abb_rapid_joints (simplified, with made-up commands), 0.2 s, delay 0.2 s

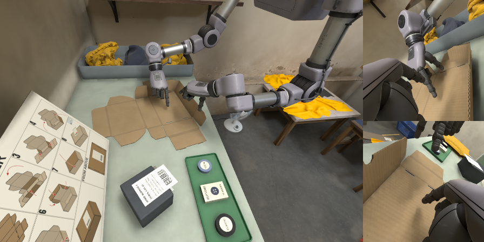R joints 24 -1 58 -144 84 85, 498 -64 39, 0 -1 -100, -1 100 -1, 72, tips 15 -12 123, 26 105 124, 5 44 74, -11 40 66, -27 37 60. L joints -10 5 103 -128 59 115, 410 76 109, 23 -23 -94, -57 75 -33, 72, tips 15 12 123, 26 -105 125, 5 -44 74, -11 -40 66, -27 -38 60. Torso joints 531. Base. Camera 669 618 566, -28 -66 -70, -94 33 7
T_ROB_R: MoveAbsJ [24.1,-0.6,57.6,-143.6,83.7,85.1], v10, fine, tool0;
T_ROB_R: g_MoveTo 71.7;
T_ROB_R: Set_thumb [15.1,-12.3,122.8];
T_ROB_R: Set_index [25.9,105.3,124.5];
T_ROB_R: Set_middle [5.0,43.5,74.1];
T_ROB_R: Set_ring [-11.3,39.9,66.3];
T_ROB_R: Set_little [-27.0,37.5,59.9];
T_ROB_L: MoveAbsJ [-10.0,5.2,102.5,-127.6,58.7,115.2], v10, fine, tool0;
T_ROB_L: g_MoveTo 71.5;
T_ROB_L: Set_thumb [14.9,12.2,123.0];
T_ROB_L: Set_index [25.9,-105.0,124.6];
T_ROB_L: Set_middle [5.0,-43.7,74.5];
T_ROB_L: Set_ring [-11.3,-40.3,66.2];
T_ROB_L: Set_little [-27.0,-37.5,59.6];
Set_torso [530.8];
Set_base [0.0,0.0,0.0];

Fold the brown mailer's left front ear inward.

T_ROB_R: MoveAbsJ [25.1,-0.9,49.2,-143.1,77.3,80.6], v200, fine, tool0;
T_ROB_R: g_MoveTo 71.6;
T_ROB_R: Set_thumb [14.9,-11.4,122.8];
T_ROB_R: Set_index [26.1,105.3,124.6];
T_ROB_R: Set_middle [5.0,44.0,74.3];
T_ROB_R: Set_ring [-11.3,39.3,65.9];
T_ROB_R: Set_little [-27.0,37.5,60.1];
T_ROB_L: MoveAbsJ [-22.3,1.8,108.5,-123.0,44.0,113.6], v300, fine, tool0;
T_ROB_L: g_MoveTo 71.3;
T_ROB_L: Set_thumb [14.7,11.6,122.6];
T_ROB_L: Set_index [25.6,-105.0,124.3];
T_ROB_L: Set_middle [5.0,-43.6,74.4];
T_ROB_L: Set_ring [-11.2,-40.3,66.1];
T_ROB_L: Set_little [-26.6,-37.5,60.3];
Set_base [0.1,0.0,0.0];
